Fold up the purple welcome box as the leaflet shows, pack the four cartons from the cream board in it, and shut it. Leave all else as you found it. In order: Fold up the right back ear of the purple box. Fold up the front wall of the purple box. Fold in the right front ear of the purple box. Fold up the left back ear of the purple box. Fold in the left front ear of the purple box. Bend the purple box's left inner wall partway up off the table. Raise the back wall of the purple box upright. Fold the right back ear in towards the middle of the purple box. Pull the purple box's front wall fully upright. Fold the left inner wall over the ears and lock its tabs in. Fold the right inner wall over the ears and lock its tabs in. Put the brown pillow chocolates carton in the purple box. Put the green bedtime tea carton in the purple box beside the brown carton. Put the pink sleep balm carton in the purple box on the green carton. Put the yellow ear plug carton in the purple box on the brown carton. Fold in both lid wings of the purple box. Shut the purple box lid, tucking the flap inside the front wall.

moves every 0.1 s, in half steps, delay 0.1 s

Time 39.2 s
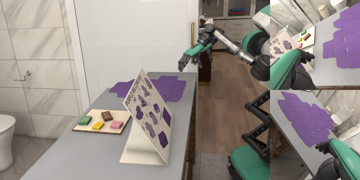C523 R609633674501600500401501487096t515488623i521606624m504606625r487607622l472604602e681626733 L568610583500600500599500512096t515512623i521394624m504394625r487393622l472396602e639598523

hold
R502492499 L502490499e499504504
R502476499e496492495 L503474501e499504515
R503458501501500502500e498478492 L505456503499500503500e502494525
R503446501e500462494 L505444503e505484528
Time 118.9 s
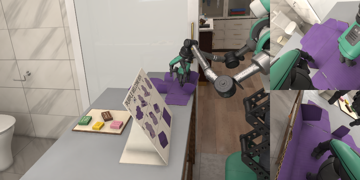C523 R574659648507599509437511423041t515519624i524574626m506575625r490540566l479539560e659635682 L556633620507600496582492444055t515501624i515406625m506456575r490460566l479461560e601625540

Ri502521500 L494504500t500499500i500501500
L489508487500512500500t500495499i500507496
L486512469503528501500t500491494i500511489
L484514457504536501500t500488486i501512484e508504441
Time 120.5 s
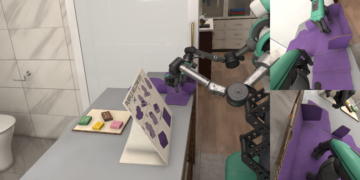C523 R574659648507599509437511423040t515519624i524574625m506574625r490540566l479539560e660635682 L546648589501600506504506400029t516483607i516423607m506456574r490460566l478461560e606626515

L471558463505536503500
L479560475503526501500
Ri501519501 L488560489501514502500
L493548498500506500500
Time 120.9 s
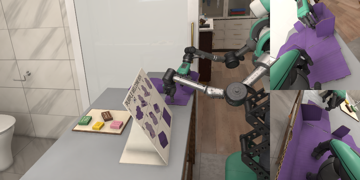C523 R574659648507599509437511423040t515519624i524574625m506574625r490540566l479539560e660635682 L542660584501600509485509401029t516483607i516423607m506456574r490460566l478461560e606626517

L495532504
L496518508
Rm500500501 L499510511
L501504516
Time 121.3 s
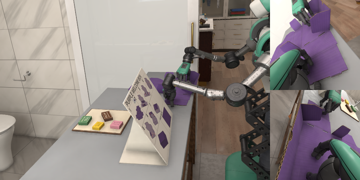C523 R574659648507599509437511423040t515519624i523574625m506574625r490540566l479539560e659635682 L543664585501600509484509402029t516483607i516423607m506456574r490460566l478461560e606627519

Ri502519501 L503504522
L499504517
hold
Lt501497499
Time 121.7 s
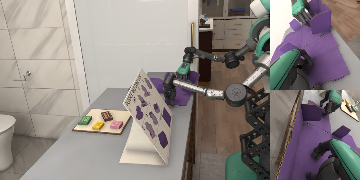C523 R574659648507599509437511423039t515519624i523573625m506573625r490540566l479539560e659635682 L543663586501600508484508402031t516486607i516423607m506456574r490460566l478461560e606628519

Rm500502500 L499506511
Lt501496499
L499502511
Rm500502501 L500494513t501495498
L498486513
Ri502521501 L499482515t501494497
L502476518
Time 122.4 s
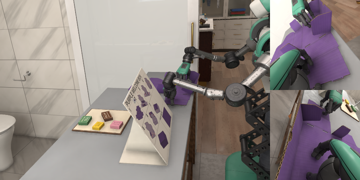C523 R574659648507599509437511423040t515519624i524573625m506574625r490540566l479539560e659635682 L543662586501600508484508402031t516486608i516423607m506456574r490460566l478461560e606627519

L503472522t501494497
L503470528t501493496
Rm501502501 L507470534
L509472539
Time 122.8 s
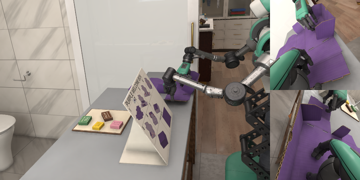C523 R574659648507599509437512423040t515519624i523573625m506574625r490540566l479539560e659635682 L544655588501600508484508402030t516485608i516423607m506456574r490460566l478461560e605625520

Rm501503501 L510478545
L511488547
Ri503521501 L510498543
L499514517
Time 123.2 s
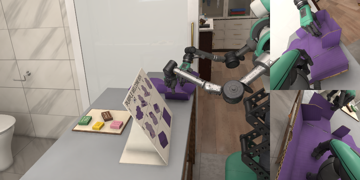C523 R574659648506599509437511423041t515519624i524574625m507575625r490540566l479539560e660635682 L546648595500600508484508402024t516479605i516423607m506456574r490460566l478461560e603625523

L487524485t500501500
Rm499501500 L480526458t500503500
L476528447t500503501
Rm499500500 L476536447t499504501
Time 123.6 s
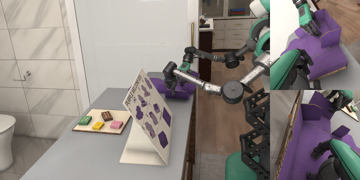C523 R574659648506599509437511423041t515519624i524575625m506576625r490540566l479539560e660635682 L544653589501600509484509402025t517480605i516423607m506456574r490460566l478461560e604625520

Ri502520500 L479542456
L485534473
L491518490t500501500
hold
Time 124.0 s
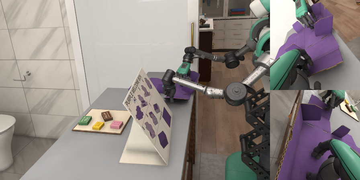C523 R574660648507599509437511423041t515519624i524574625m506575625r490540566l479539560e660635682 L542659583501600509484509402028t516483606i516423607m506456574r490460566l478461560e606626518

Ri501520501m500500501 Lt500501500
Rm500499501
L502514506
Ri501519501 L510528511
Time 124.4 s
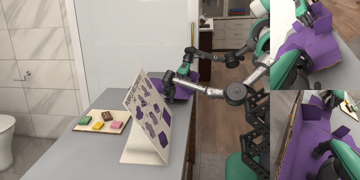C523 R574660648506599509437511423041t515519624i524574625m506575625r490540566l479539560e659635682 L542659583501600509484509402028t516483607i516423607m506456574r490460566l478461560e606626517

L513528519
L510516524
Rm501499501 L505506530i500499500
Ri501519502 L506502532
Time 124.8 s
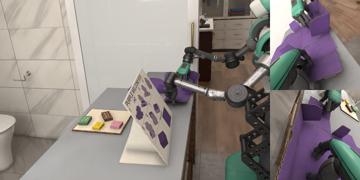C523 R574660648506599509437511423040t515519624i524574625m506575625r490540566l479539560e659635682 L545663587501600509484509402029t516483607i516423607m506456574r490460566l478461560e607629518

L505496528
Ri501518502 L502486520
Ri501519501 L499470517
L500456519
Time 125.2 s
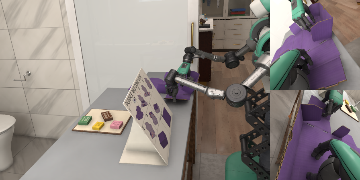C523 R574659648507599509437511423039t515519624i523573626m507574626r490540566l479539560e659635682 L547657592501600508484508402029t516484607i516422607m506456574r490460566l478461560e607628520

L502446525
Rm500501500 L504440530
Ri502520500 L507440540
L510440549
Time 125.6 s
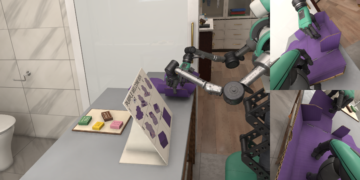C523 R574659648507599509437511423040t515519624i523574625m507574625r490540566l479539560e659635682 L549644599501600508484509402029t516484607i516422607m506456574r490460566l478461560e603625523

L515446560
L518452568
Ri502520501 L520464574
Rm499501500 L519474578t501500500
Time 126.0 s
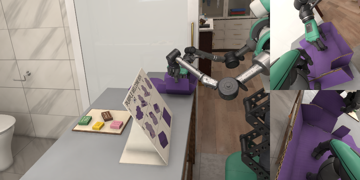C523 R574659648507599509437511423040t515519624i524574625m507574625r490540566l479539560e659635682 L554635611501600508484508402029t516484607i516422607m506456574r490460566l478461560e600622531

L518488574
Rm499502500 L517496564
Ri502520501 L512502549
L504504532
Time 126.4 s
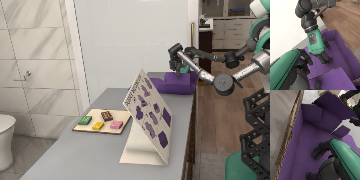C523 R574659648507599509437511423041t515519624i524574625m506575625r490540566l479539560e659635682 L559633625501600508484508402029t516484607i516422607m506456574r490460566l478461560e599621539

Ri502521501m500501501 L492500494
Ri502520501 L478490452
Rm501500501 L467482424t499500500
L465478417
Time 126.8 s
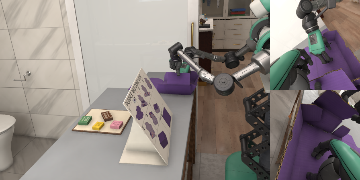C523 R574659648506599509437511423041t515519624i524574625m506575625r490540566l479539560e659635682 L555630615501600509484509402029t516484607i516422607m506456574r490460566l478461560e598621535

L468472428
L476466447
L484474471
L490490489
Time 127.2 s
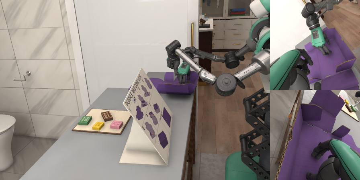C523 R574659648506599509437511423040t515519624i524574625m506575625r490540566l479539560e660635682 L552624605501600509484509402029t516484607i516422607m506456574r490460566l478461560e597618529

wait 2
Ri501520501
Lt501501502i500498504m500500502
Ri501519501m501500501 Lt503507511i501491513m499498518
Lt501516516i503480516m498478540
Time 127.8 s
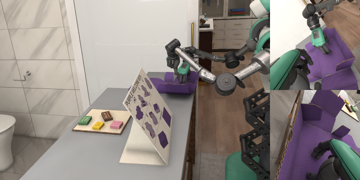C523 R574659648506599509437511423040t515519624i524574625m506575625r490540566l479539560e660635682 L551623604501600508484509402033t517486610i516419613m506457579r490460566l478461560e597617529

Lt497524513i507475511m499456545
Lt499521506i505486505m501446532
Li505497501m502462513
Lt500504500i502499500m501477502
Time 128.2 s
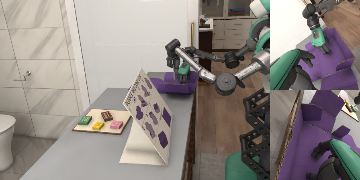C523 R574659648506599509437511423040t515519624i524574625m507574625r490540566l479539560e659635682 L551623605501600508484509402096t517511623i523397625m506402626r490460566l478461560e597617529

Lt499501499m501489499
L491504505t499499500i501502500m500500499
Ri500519501m500500501 L469506523503506503500t499493501i500511501m500509499
L439508545507514508500t499488502i500512501m500511500
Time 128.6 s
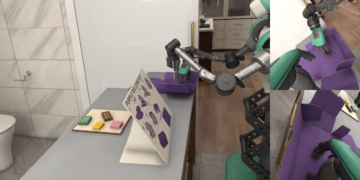C523 R574659648506599509437511423040t515519624i524574625m506574625r490540566l479539560e660635682 L548624607500599510481510402091t515509624i524403626m506402625r490460566l478461560e596617531

L429520555507516508500t500486501i500512500m500512500
Rm500501500 L434536551506514506500i500511500m500512500
Ri501519501 L446548541504510507500i500511500m500512500
L452552534504506507500t500497498i500511500m500512500
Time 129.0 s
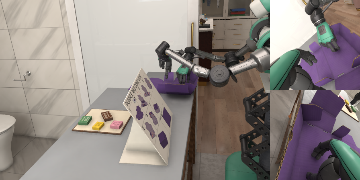C523 R574659648507599509437511423040t515519624i523574625m506574625r490540566l479539560e659635682 L536630618496599514471513405064t516496625i524417626m506417625r490460566l478461560e593610544

L455556529504506505500t499492500i500511500m500512500
L457556529503506503500t499488500i500512500m500512500
L469540521t500488500i500506500m500505500
Lt500490500i500506500m500505500
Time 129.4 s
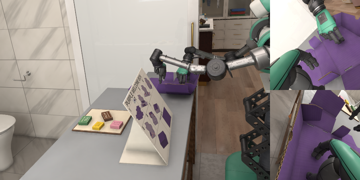C523 R574659648507599509437511423040t515519624i523574625m506574625r490540566l479539560e659635682 L530639623495599517468514406040t515484624i524429626m506428625r490460566l478461560e593605553

Ri502518502 Lt500489500m500503500
Rm500501501 Lt500496499i500505499m500504499r500500499l501500499
Lt500499500i500501500m500501500l501500500
Ri502519501 Lt500499500
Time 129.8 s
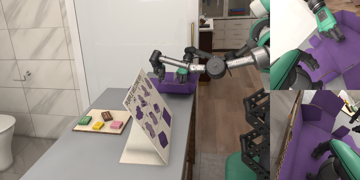C523 R574659648507599509437511423040t515519624i524573626m506575626r490540566l479539560e659635682 L530639622495598517468514406030t515478624i524433625m506432625r490460566l479461560e593605553

Rm500500499 L495512504t501490498i500504499m500504499r500500499l500500499
L499526503t500497500i500504500m500504500r500500501l499500500
Ri502519500 L499540504t500496500i500505500m500505500l500499500
Ri502520500 L497546503i500503501m500504501r500500501l500500501
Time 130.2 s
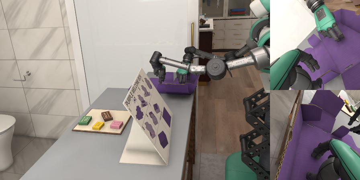C523 R574659648507599509437511423040t515519624i524573625m506575625r490540566l479539560e659635682 L531644623495598517468514406021t515473624i524437625m506436625r490460566l479461560e593607553

L496540501t500497500i500505500m500504500
L496524501t500496500i500506500m500505500
L494510502500500500500t500496500i500506500m500505500
Lt500496500i500506500m500505500
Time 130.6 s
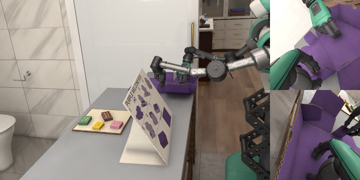C523 R574659648507599509437511423040t515519624i524574625m506575625r490540566l479539560e659635682 L531648623495598517468514406012t515469624i524442626m506441625r490460566l478461560e594609553

Lt500496500i500506500m500505500
Lt500496500i500506499m500505500
Ri502520501 Lt500496500m500505500
Lt500496500i500502500m500504500
